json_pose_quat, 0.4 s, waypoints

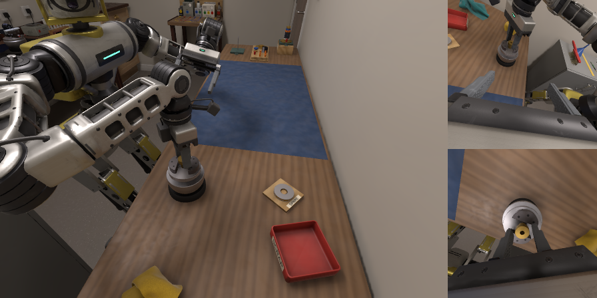R 400 -188 121, 0 0 -100, 70 -71 0, 38. L 344 36 220, -7 -82 -56, -98 -5 20, 110. Base. Camera 602 -555 502, -19 73 -65, 97 26 1
{"right": {"position": [0.400, -0.188, 0.121], "rotation": [0.001, -0.925, -0.380, -0.002], "gripper": 0.038}, "left": {"position": [0.344, 0.036, 0.220], "rotation": [0.380, 0.671, -0.575, 0.272], "gripper": 0.110}, "base": [0.000, 0.000, 0.000]}

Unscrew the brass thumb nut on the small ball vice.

{"right": {"rotation": [0.002, -0.995, 0.096, 0.002]}, "left": {"position": [0.344, 0.036, 0.219]}}
